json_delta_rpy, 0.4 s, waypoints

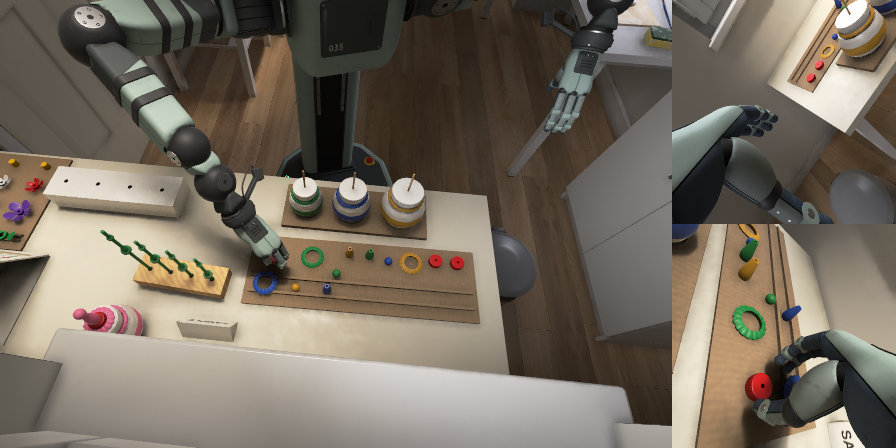R 502 -271 792, 1 0 -100, 84 54 1, 42, tips 13 12 104, 20 67 105, 5 67 105, -9 34 56. L 398 352 961, 0 0 -100, -86 51 0, 81, tips 12 21 97, 18 -100 98, 4 -100 99, -10 -101 95. Base. Camera 817 -226 1478, -45 14 -88, 25 97 2

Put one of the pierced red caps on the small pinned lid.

{"right": {"position": {"x": 0.3, "y": -0.3, "z": -23.2}, "rotation": {"roll": 0.0, "pitch": -0.1, "yaw": 0.0}, "thumb": {"thumb_x": 0.1, "thumb_y": -0.1, "thumb_z": 0.0}, "index": {"index_x": 0.0, "index_y": 0.3, "index_z": 0.0}, "middle": {"middle_x": 0.0, "middle_y": 0.2, "middle_z": 0.0}, "ring": {"ring_x": 0.8, "ring_y": 0.0, "ring_z": -0.5}}, "left": {"thumb": {"thumb_x": 0.3, "thumb_y": 0.9, "thumb_z": -0.9}, "index": {"index_x": 0.1, "index_y": 0.0, "index_z": 0.0}, "middle": {"middle_x": 0.1, "middle_y": 0.2, "middle_z": -0.2}, "ring": {"ring_x": 0.1, "ring_y": 0.0, "ring_z": 0.2}}}
